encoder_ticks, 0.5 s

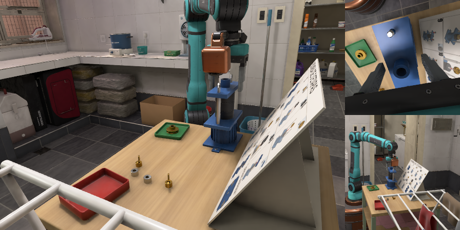R joints -14 -2 99 0 83 32, 626 136 987, 0 0 -100, 32 95 0, 76. Camera 1333 107 1170, -91 -18 -36, -18 98 -5
1894,2030,3170,2048,2990,2417,76

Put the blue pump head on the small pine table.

1895,2028,3173,2048,2989,2415,76
